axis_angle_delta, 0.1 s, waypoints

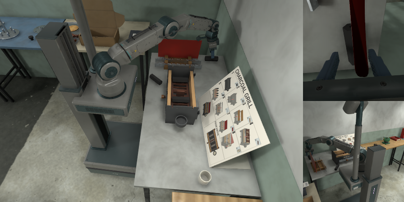R 671 459 61, 25 5 -97, -6 100 3, 54. Base. Camera 373 -680 857, -8 63 -77, 99 12 0

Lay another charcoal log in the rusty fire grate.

position: 0.4 0.3 -2.9; rotation: 1.00 0.01 -0.01 0.9
base: 0.0 0.0 0.0
